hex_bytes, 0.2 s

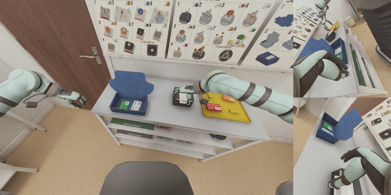R 191 423 344, 0 100 0, -75 0 66, 67, tips 13 -1 105, 18 79 106, 4 80 105. L -339 412 293, 0 100 0, -98 0 -22, 2, tips 13 -32 104, 18 -47 106, 3 -47 105. Base. Head 0 45. Camera 550, 0 76 65, 100 0 0

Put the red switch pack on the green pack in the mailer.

6B56DA8067F08099CA296800800800800800800800800800800800800800800800F82800800800800800800800800800800800800800800
